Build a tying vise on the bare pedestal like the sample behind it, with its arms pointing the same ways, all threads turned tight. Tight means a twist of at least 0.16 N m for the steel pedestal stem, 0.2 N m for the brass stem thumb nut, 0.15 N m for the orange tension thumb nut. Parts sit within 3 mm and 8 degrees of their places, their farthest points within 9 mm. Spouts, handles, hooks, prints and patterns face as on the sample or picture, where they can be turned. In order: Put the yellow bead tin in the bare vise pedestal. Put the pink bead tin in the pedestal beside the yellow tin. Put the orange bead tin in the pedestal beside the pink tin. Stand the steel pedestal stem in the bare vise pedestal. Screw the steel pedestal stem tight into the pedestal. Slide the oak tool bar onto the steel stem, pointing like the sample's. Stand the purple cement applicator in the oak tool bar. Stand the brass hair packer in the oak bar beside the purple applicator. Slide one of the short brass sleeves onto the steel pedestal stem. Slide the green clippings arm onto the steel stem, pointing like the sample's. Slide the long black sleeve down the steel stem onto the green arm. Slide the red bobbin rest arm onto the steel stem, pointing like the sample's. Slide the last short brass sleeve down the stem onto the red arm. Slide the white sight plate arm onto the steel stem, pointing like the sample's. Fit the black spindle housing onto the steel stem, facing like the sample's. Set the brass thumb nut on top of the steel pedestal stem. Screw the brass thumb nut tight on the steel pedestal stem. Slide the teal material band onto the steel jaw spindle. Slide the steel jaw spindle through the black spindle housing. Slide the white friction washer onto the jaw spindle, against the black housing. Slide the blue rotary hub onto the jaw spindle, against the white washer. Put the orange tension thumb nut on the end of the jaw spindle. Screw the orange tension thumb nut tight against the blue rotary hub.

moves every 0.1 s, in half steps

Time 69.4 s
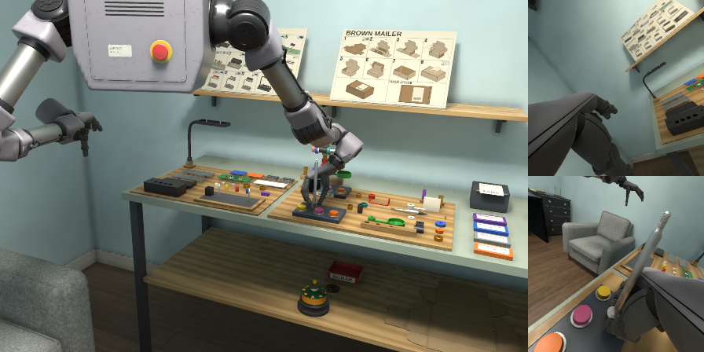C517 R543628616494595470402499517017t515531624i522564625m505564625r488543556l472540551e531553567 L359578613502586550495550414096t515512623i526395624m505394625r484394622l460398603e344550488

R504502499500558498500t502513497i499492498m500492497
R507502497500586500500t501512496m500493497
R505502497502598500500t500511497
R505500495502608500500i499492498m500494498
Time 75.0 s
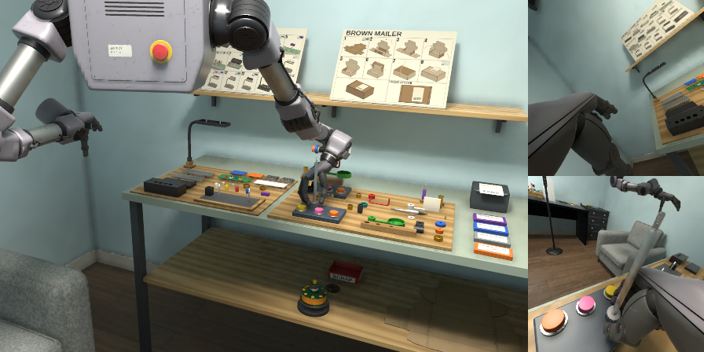C517 R543627616506594468402500481029t515525624i522569625m505569625r489540566l473537559e523548581 L359578613502586550495550414096t515512623i526395624m505394625r484394622l460398603e344550488

Rt500504500i500498500m500496500
R500502500t500505500i500497500m500495500
Rt500505500i500496500m500495500
Rt500505500i500497500
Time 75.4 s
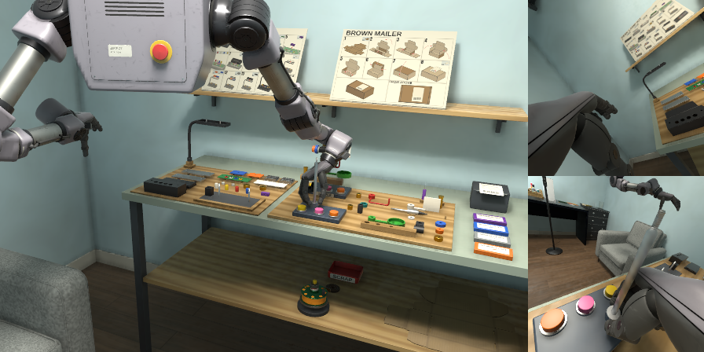C517 R543628616506594468402500481021t515529624i522567625m505565626r489540566l473537559e523548582 L359578613502586550495550414096t515512623i526395624m505394625r484394622l460398603e344550488

Rt500504500i500496501m500500499
Rt500500499i500501500m500498499
Rt501504498i500499499m500496498r500500499l500500499
R500502500500502500500t501508497i500496498m500493498r500500497l500500497
R500500500500520500500t501509498
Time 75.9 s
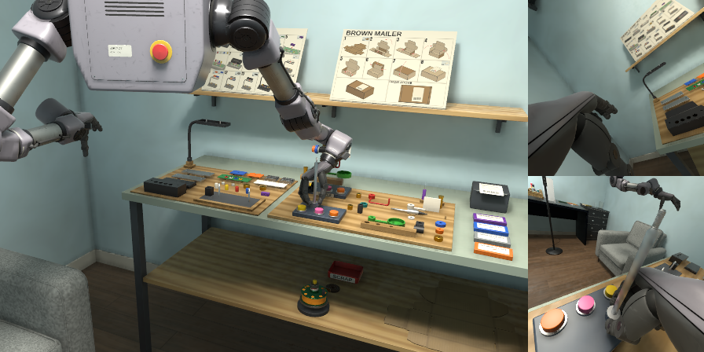C517 R543628616506594468402500482019t515531624i522566625m505565625r489540565l473537558e523548582 L359578613502586550495550414096t515512623i526395624m505394625r484394622l460398603e344550488

R504500501500548500500m500495499r500500497l500500497
R506502499500576498500r500500497l500500498
R507502497500596498500t501510497i500496499l500500498
R505502497502604500500m500495498r500500497l500500498
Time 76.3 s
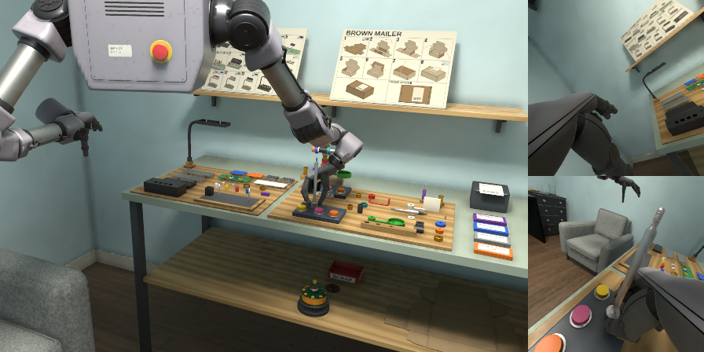C517 R544628616492594468404502529018t515532624i522566625m505564625r489540561l473537555e532553565 L359578613503586550495550414096t515512623i526395624m505394625r484394622l460398603e344550488

R505500495502610500500l500501498
R503500496502612502500t501509498i500495499r500501497l500501498
R503500496502612500500
R501502496502608500500
